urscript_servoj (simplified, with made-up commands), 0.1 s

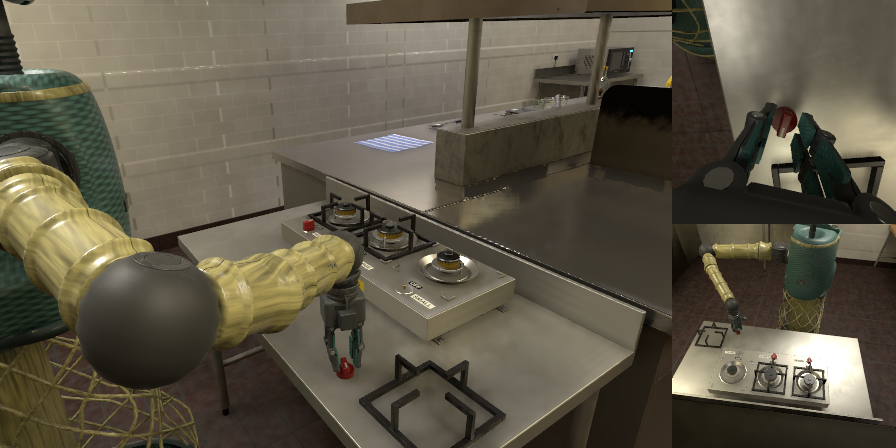R joints 93 70 67 122 -101 -72 -30, 582 -353 866, 1 -1 -100, 99 -11 1, 32. Torso joints 705. Base. Camera 326 -1075 1475, 30 87 -38, 94 -33 -3
servoj([1.6217, 1.2168, 1.1673, 2.1319, -1.7605, -1.2621, -0.5201])
rq_move(183)
set_torso([0.705])
set_base([0.000, 0.000, 0.0000])

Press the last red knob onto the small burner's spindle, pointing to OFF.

servoj([1.6101, 1.2095, 1.1544, 2.1237, -1.7765, -1.2407, -0.5147])
set_base([0.000, 0.000, 0.0002])
